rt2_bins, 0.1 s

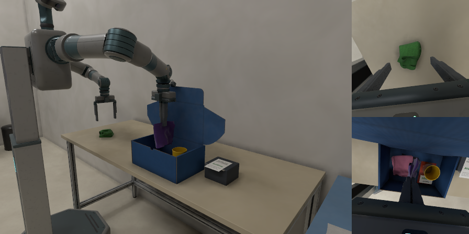R 439 -516 227, 0 0 -100, 15 -99 0, 2. L 407 169 133, -1 1 -100, 100 -1 -1, 124. Base. Camera -223 -1454 528, 60 76 -23, 78 -62 0

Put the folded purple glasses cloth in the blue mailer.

0 128 126 126 128 128 128 250 128 127 128 128 128 128 7 128 128 128
